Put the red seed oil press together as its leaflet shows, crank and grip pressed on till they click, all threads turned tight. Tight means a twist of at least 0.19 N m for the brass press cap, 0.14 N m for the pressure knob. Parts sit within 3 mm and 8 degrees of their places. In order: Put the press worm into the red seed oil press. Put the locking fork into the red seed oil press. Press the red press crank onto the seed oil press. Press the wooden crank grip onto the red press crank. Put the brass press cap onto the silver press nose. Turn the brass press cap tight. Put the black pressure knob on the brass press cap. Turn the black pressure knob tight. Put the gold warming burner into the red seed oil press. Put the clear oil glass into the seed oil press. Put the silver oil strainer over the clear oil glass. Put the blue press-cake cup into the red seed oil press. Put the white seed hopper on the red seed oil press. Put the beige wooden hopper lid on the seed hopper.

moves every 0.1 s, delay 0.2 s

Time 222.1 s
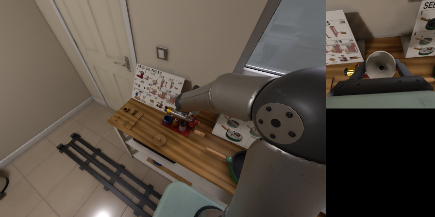C549 R541636366532578554587500450080e540528271 E529549

hold
hold
R500501500500500500519
hold
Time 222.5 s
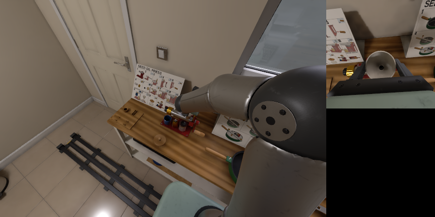C549 R541637366532578555586500450080e540528272 E529549

hold
hold
R500500500
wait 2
R497492494
R493484488500499500485
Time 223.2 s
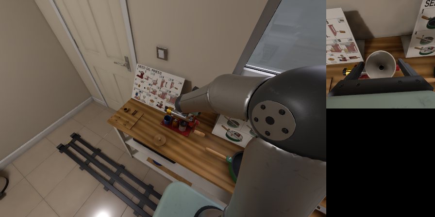C549 R541637366532578555587500450099e540528272 E529549

R487482480500498500500
R483488474499497500460
R476500470499495500500
R471512468499492501492
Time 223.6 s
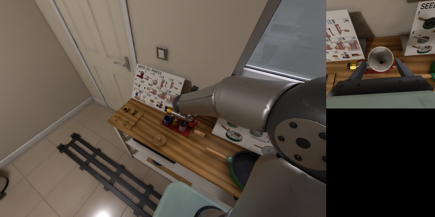C549 R535631358530578555588500452059e541525261 E529549

R469523472498491501500
R468529476498491500497
R467534480499491500500
R467535482499491501500
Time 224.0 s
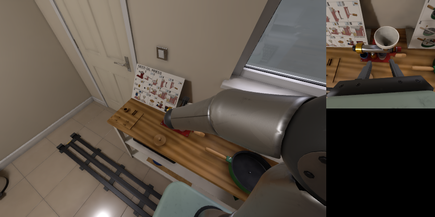C549 R522639345523579557593499464048e538525260 E529549

R468535482499491501500
R468535482499491500495
R468535482498491500500
R468536483498491501497
